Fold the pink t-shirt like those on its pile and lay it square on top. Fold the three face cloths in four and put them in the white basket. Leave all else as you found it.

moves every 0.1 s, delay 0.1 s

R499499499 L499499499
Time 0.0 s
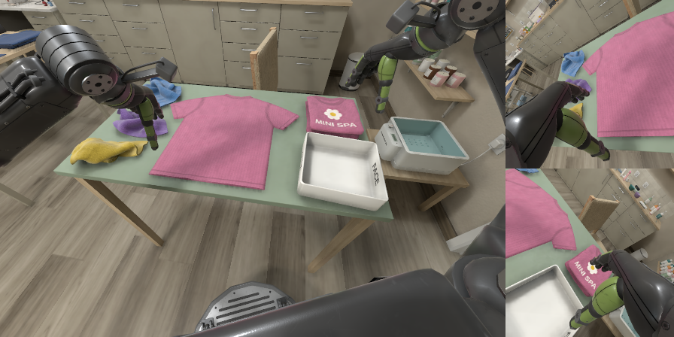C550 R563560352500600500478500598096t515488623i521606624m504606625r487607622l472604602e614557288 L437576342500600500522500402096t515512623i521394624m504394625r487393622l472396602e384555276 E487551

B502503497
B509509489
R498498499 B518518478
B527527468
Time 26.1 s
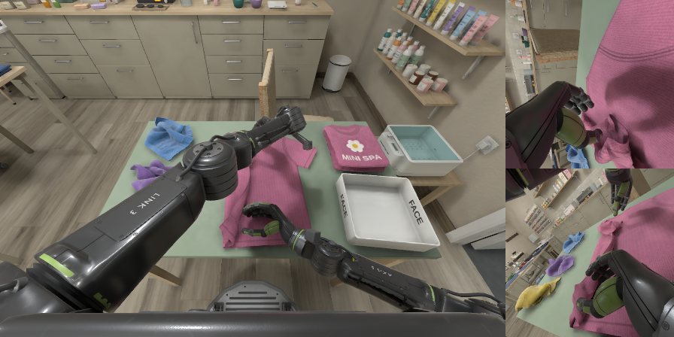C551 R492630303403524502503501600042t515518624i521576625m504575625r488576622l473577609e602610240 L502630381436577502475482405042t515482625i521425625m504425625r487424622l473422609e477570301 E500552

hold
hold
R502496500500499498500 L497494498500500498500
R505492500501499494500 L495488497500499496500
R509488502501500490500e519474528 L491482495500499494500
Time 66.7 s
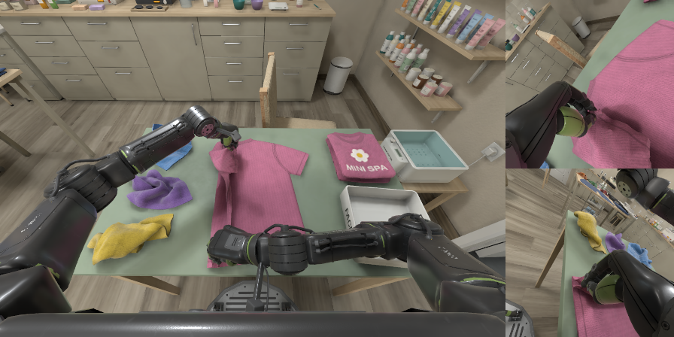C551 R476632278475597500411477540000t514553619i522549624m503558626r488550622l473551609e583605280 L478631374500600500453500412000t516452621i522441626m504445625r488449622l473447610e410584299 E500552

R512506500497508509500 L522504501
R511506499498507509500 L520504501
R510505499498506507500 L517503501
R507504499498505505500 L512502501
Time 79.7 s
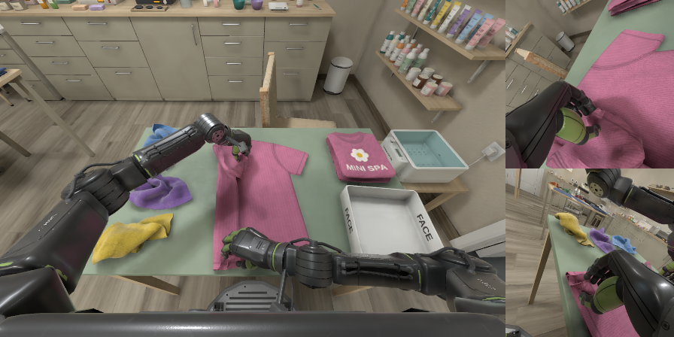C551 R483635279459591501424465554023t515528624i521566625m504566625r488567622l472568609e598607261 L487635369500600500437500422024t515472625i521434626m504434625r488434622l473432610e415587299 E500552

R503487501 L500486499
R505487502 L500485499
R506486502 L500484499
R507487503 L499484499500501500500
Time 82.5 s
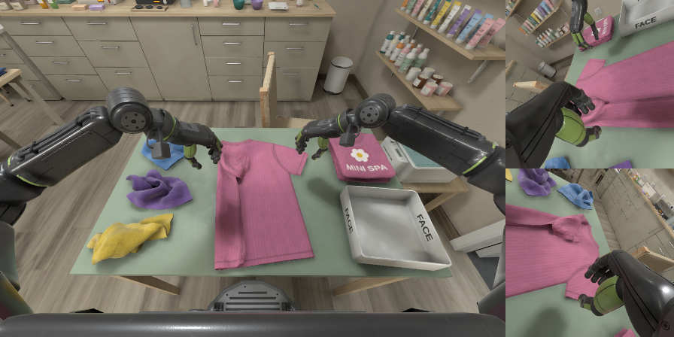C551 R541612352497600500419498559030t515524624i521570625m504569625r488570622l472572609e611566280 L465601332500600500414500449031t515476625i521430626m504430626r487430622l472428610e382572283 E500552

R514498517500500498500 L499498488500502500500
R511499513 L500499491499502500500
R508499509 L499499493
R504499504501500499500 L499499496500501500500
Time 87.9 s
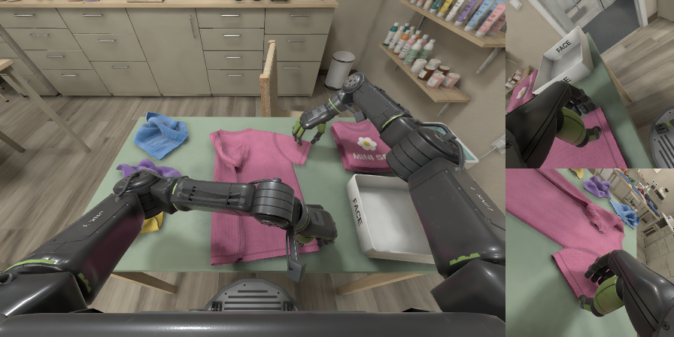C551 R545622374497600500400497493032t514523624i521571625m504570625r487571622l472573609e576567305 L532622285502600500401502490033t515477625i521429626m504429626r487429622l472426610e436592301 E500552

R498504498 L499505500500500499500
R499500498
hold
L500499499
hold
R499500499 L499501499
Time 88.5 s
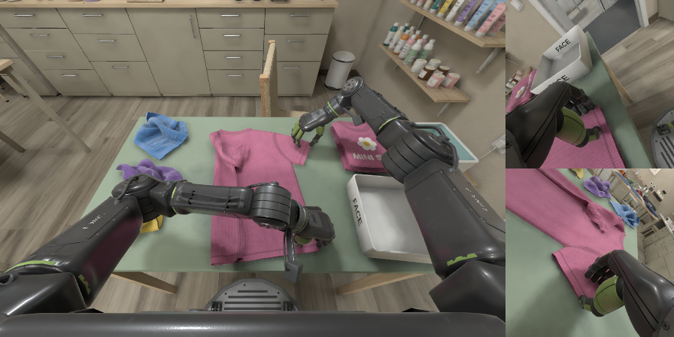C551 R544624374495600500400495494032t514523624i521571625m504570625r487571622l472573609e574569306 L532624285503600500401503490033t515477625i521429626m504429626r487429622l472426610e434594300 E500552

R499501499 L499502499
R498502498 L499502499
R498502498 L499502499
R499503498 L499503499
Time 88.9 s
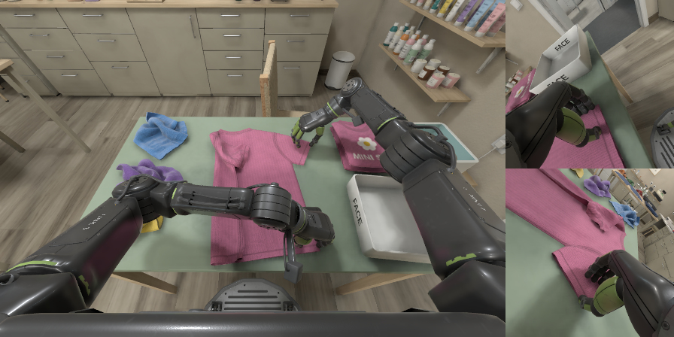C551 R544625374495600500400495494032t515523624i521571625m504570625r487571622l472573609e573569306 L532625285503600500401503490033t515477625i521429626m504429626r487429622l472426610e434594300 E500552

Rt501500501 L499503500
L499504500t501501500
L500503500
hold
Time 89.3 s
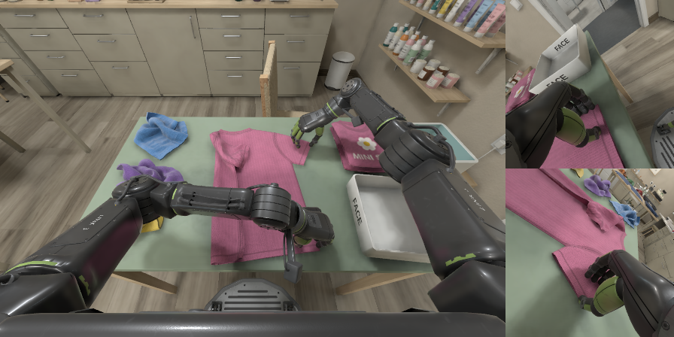C551 R544625374495600500400495494033t514522624i521571625m504570625r487571622l472573609e573569306 L532626286503600500401503490033t514477624i521429626m504429626r487429622l472426610e434594300 E500552

Rt501501500
Lt501500500
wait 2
Rt501504500i500498500r500494500l500494500 L498502499t501498500i500504499m500501500r500507500l500508500
R498502498t501509498i500495499m500498499 L497502499t501492499i500507499m500503499
Rt502518496i500491498m501496499 L497502499t502483496i500511497m500505498
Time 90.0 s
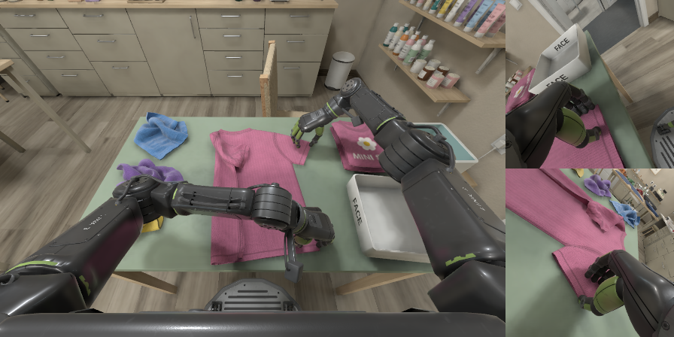C551 R544625374496600500400496494032t515523625i521571625m504570625r487571622l472573609e573569306 L533626286503600500401503490033t515477624i521429626m504429626r487429622l472427610e434594300 E500552

R497502498500500501500t503526491i500487496m501493498r500497500 L497502499t503473492i499514496m500508498r500503500
R497502498t503527490i500486496m501492498l500498500 L497502499t503472489i499514495m500509497r500503500l500502500
R498501498i499489497m500493498r500497500l500497500 L497501498t502481493i499511497r500503500l500503500
R498500498t501513494i499490497m500494499r500497500l500497500 L496501498t502486494i500511497m501506499r500504500l500504500
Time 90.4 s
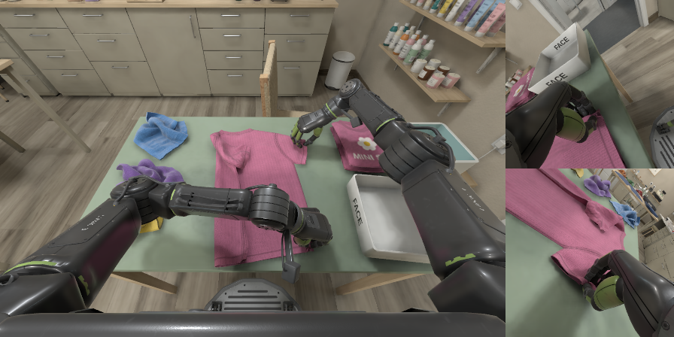C551 R543626374495600500400495494001t517545618i521560623m505564623r488565622l472567609e573569306 L531626285503600500401503490002t516457619i520442623m504437623r487437622l472435610e433595299 E500552

R498501498i499489497m500495500r500496500l500496500 L496501498t502487495r500504500l500504500
R497501498t502514493i500487496m500495499r500496500l501496500 L496502499t502485494i500513496m500506500r500504500l500504500
R497502498t502514494m500496499 L496503499t501486494m500505499r500504500l500504500
R497502498t502516493i500486496m500496499r500497500l500497500 L495503499t502484492i499515495m500506498r500503500
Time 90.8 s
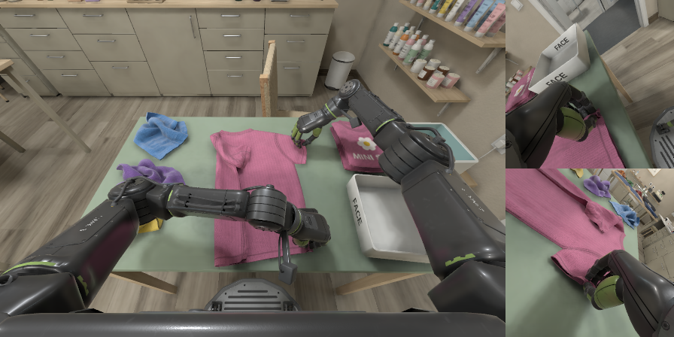C551 R543626374494600500400494494000t517546619i521560624m504559623r488560622l472562609e573570306 L531626285504600500401504490000t517456620i521442624m504441623r487441622l472439610e432595299 E500552

R497503498t502517492i499485495m500496499l500498500 L495503499t501485493m500506498r500503500l501503500
R497503498t502518492m500495499r500498500l500498500 L495503499t502482491i499516494m500507498
R497503498t502519491i499484495r500498500l500498500 L495503500t502480490i499517494r500502500
R497503499i499484494m500495498r500498500 L495503500m501507498r500502500l500502500
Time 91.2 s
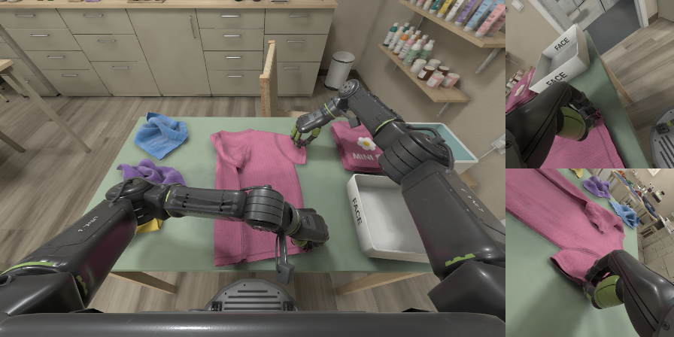C551 R542626374494600500400494494000t517546620i521560624m504557623r488558622l472559609e573570306 L529626285504600500401504490000t517456621i521442624m504442624r487445622l473443610e431595299 E500552

R497503499t502520490i499483494m500494498r500498500l500498500 L495503500t502479489i499518493m501507497
R497503498i499482493r500498500l500498500 Lt502478489i499518493m501508497r500502500
Li499519493l500501499
Rt502521489m501494498r500498500 L497503500
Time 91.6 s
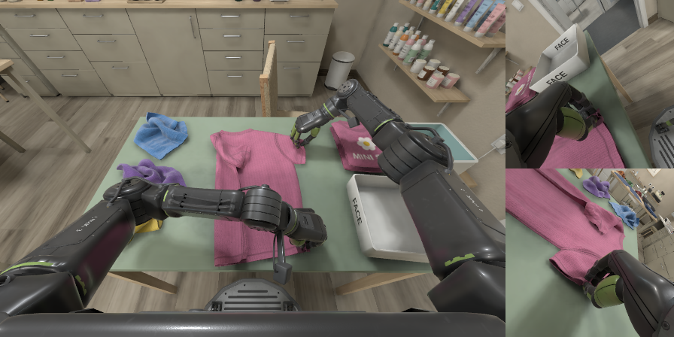C551 R541626374494600500400494494000t517546620i520560625m504556623r488555622l472557609e573570306 L529626285504600500401504490000t517457621i520442625m504443624r487446622l473445610e430595299 E500552

Rl500499500 L497503500t503477489r500502500l500501500
R499502498 Lt503476488i501519492m500508497l500501500
Ri499481493
Rm500494497 Lt503475488i500520492l500502500
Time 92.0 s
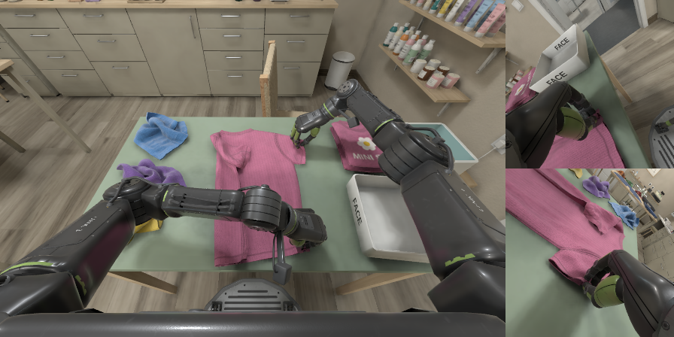C551 R541626374494600500400494494000t517546621i521560625m504556624r487553622l472556609e573570306 L529626285504600500401504490000t516457621i519443625m505444624r487448622l472446609e430595299 E500552

Rt502522489 Lm500508496r500501499
R500503498r500499500l500499500
Rm500493497 Li502521492m500508496r500502500
Rt502522488i497481492
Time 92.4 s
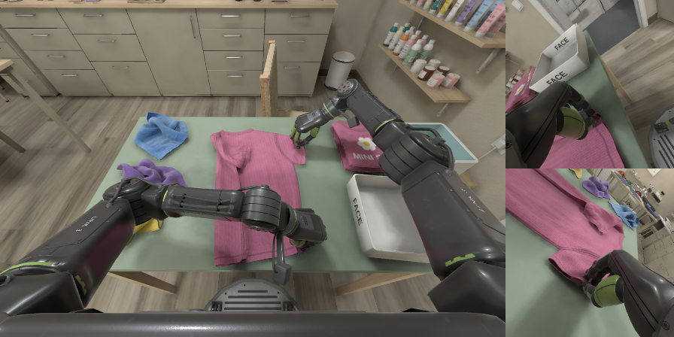C551 R541625374494600500400494494000t517546621i523558625m504556624r488553622l472555609e573570306 L528626285504600500401504490000t515457622i516443625m504445625r487449621l472448609e430595299 E500552

Ll500501500
Lt504473486m501508496
Rl500499500 Li501521491
R500501498 L498503499t503473486
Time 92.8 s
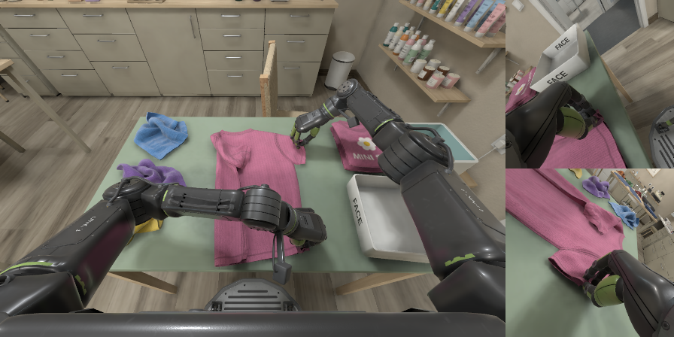C551 R541625374494600500400494494000t517546621i524558625m503555624r488552622l472554609e573570306 L528626285504600500401504490000t516458622i519443626m503446624r487451622l472449609e430595299 E500552

R499498498500500498500 L498502498
R498493497 L498500498m501507497
R496487497500500497500r500499500 L498497498t501473486r500501500l500501500
R494483498500499497500 L498494498500500501500
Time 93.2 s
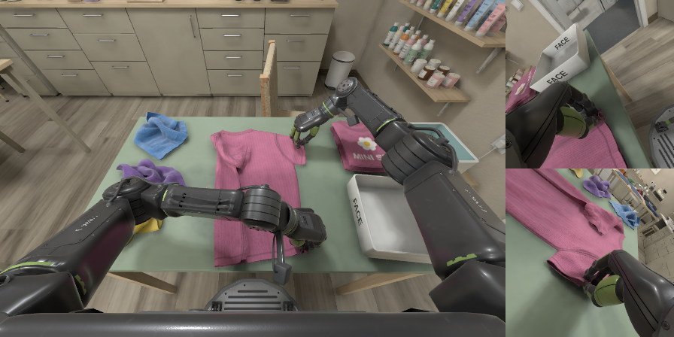C551 R541624373496600500400496494000t517547621i524558625m503555624r488552622l472554609e574570305 L528626285504600500401503490000t519457622i524444626m504449623r487451622l472449609e430594299 E500552

R491480497500499497500 L498492498
R488480497501500497500 L497492499
R487481497502500498500 L496492499500500499500
R485483496503500500500 L495493499500500498500
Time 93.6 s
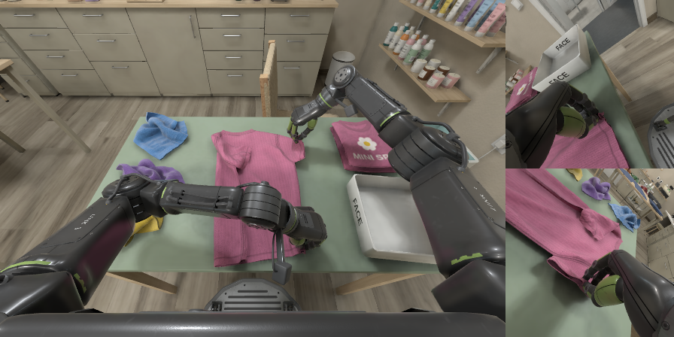C551 R537616373501600501400501493000t517547621i524558625m503555624r488551622l472554609e576567305 L527623285503600500401503490000t519457622i524443626m504450623r487451622l472450609e430593300 E500552

R483484496503500500500 L494493498500500498500
R481486496503500500500 L494493498500500498500
R479487496503500499500 L494493499500500498500
R478490496503500498500 L493494499500500497500
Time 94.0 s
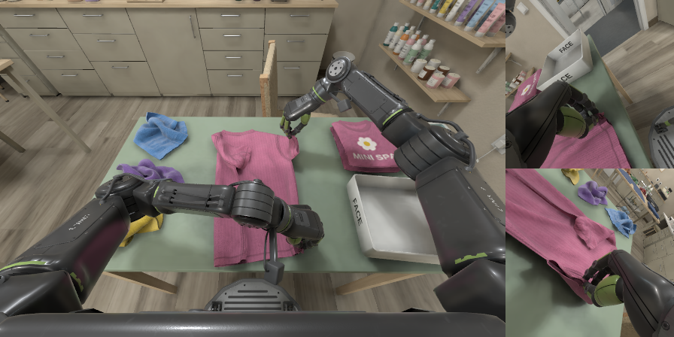C551 R530610372501600505400502493000t517547621i524558625m503555624r488551622l472554609e579566305 L525620284506600500401506490000t519457622i524443626m504450623r487451622l472450609e427593299 E500552

R477491496503500498500e496493503 L492494498500500497500
R477493496503500497500e494494503 L491495498500500497500
R476495496503500497500e492496503 L492496498500500497500
R476498495503501497500e491499504 L492498498500500496500
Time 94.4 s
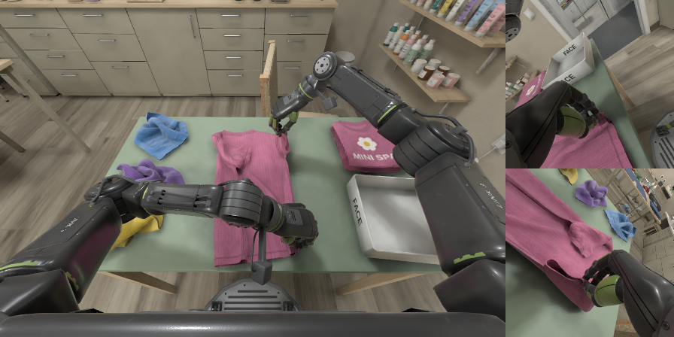C551 R521607371505599509400505493000t517547621i524558625m503555624r488551622l472554609e577564306 L522618284510600500401510490000t519457622i524443626m504450623r487451622l472450609e422593298 E500552

R476500495503501496500 L491499498500500496500
R476501495503501496500 L490499498500500495500i495522491
R476501496504501496500 L490498498500500495500
R476502496504500497500 L490499498500500495500m500505498
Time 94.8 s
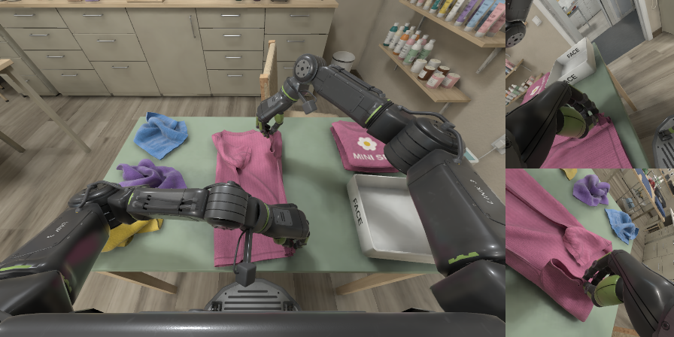C551 R510607369511598513401512495000t517547621i524558625m503555624r488551622l472554609e573563307 L519618284517599500402517490000t519456622i525444627m504450623r487452622l472450609e415594295 E500552

R476502496503500497500 L491500498500500495500t501473486r500501500l500501500
R477504495503501496500 L491500498500500495500
R477505496504502496500 L490501498500500496500m501506497
R477507496504502496500 L490503498500500496500t502474486i494522490
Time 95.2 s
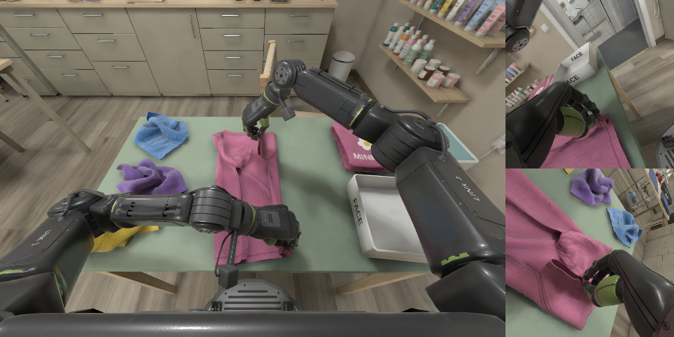C551 R500609368517597518402518497000t517547621i524558625m503555624r488551622l472554609e568563309 L515618283524597500404524490000t518455622i525444627m504450624r487452622l472451609e408595291 E500552

R477508495503501496500 L491504498500500495500
R480509496503501497500e484497503 L492504498500500495500t502474486
R483509497503501497500e487498501 L493503498500500496500
R488506498502501498500 L495503499500500497500
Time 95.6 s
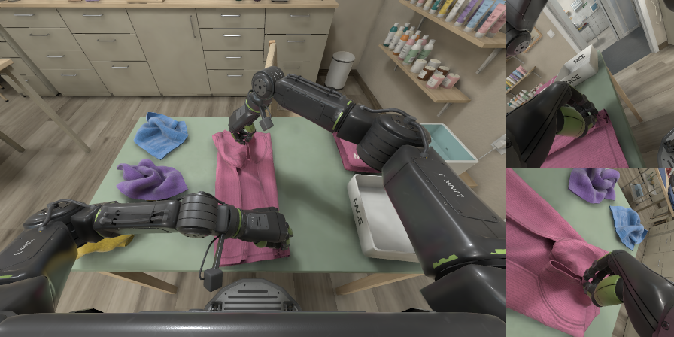C551 R491613367523595522403524500000t517547621i524558625m503555624r488551622l472554609e561563310 L511620283531595499405531490000t516455622i522443627m504450624r487452622l472451609e400595285 E500552

R492505497501501499500 L497502499
R496502498 L498501499500500499500
hold
hold
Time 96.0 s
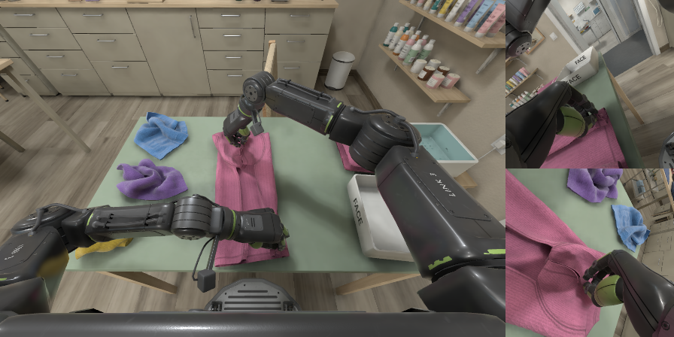C551 R488615367525594523403525501000t517547621i524558625m503555624r488551622l472554609e557563310 L510621283534594499406533490000t516455622i522443627m504449624r487452622l472451609e396595282 E500552

hold
hold
hold
R502499500 L503500499
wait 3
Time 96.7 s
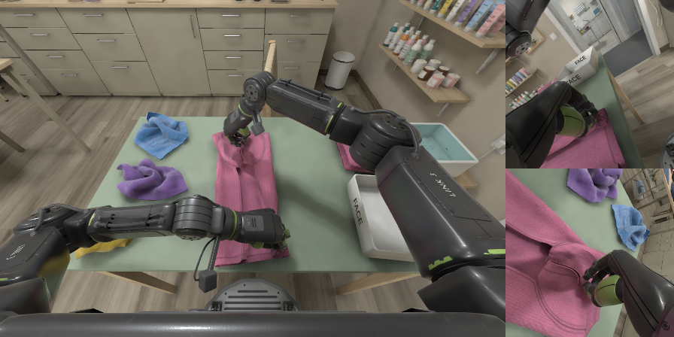C551 R488615367525594523403525501000t517547621i524558625m503555624r488551622l472554609e557563310 L510621283534594499406533490000t516455622i522443627m504449624r487452622l472451609e397596282 E500552

R500500498500499499500 L498499499500500499500
R499501497 L496499498500500498500
R497501497500499500500 L494498497500500497500
R497502497500498500500 L493499497500500496500
